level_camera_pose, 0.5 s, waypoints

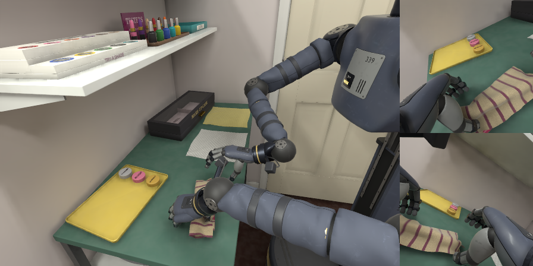R 36 483 564, -56 83 4, -76 -54 37, 70, tips 15 4 124, 21 89 125, 4 89 125, -12 90 121, -27 91 109. L -51 531 429, 11 96 27, 95 -2 -30, 66, tips 16 -4 124, 21 -84 126, 4 -86 125, -13 -83 123, -28 -85 110. Base. Camera 1021, -3 50 87, 100 6 0
R509621391444583504424446537070t500500500i500500500m500500500r500500500l500500500 L487633357511596527595498470066t500500500i500500500m500500500r500500500l500500500 B500500500

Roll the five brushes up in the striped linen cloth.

Rl500500501 L487630357502595530596507472067t499498500i500496499m500499500r500495498l501496499
